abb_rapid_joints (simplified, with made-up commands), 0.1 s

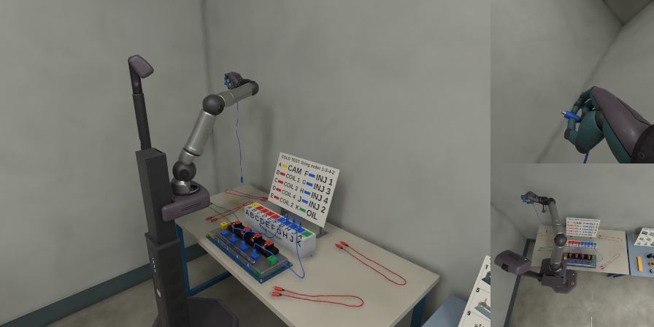R joints 27 28 53 64 -102 -69 90, 526 276 770, 4 91 -41, -4 41 91, 2, tips 18 35 105, 18 58 108, 7 45 63, -10 43 56, -22 42 50. Torso joints 805. Base. Camera -535 -1305 903, 56 76 -32, 79 -61 -4
MoveAbsJ [27.3,28.1,53.2,64.3,-101.6,-68.9,90.0], v10, fine, tool0;
g_MoveTo 1.8;
Set_thumb [17.6,34.6,105.4];
Set_index [18.4,57.7,107.8];
Set_middle [6.5,45.2,62.8];
Set_ring [-9.7,43.2,55.5];
Set_little [-22.1,41.7,50.4];
Set_torso [805.1];
Set_base [0.0,0.0,0.0];

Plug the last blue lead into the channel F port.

MoveAbsJ [29.4,27.3,53.9,67.2,-100.4,-69.7,83.0], v150, fine, tool0;
g_MoveTo 0.0;
Set_thumb [18.6,41.9,102.2];
Set_index [20.1,49.6,103.8];
Set_middle [6.6,45.2,62.9];
Set_ring [-9.8,43.3,55.4];
Set_little [-21.8,41.7,50.3];
Set_base [0.0,-0.1,0.0];
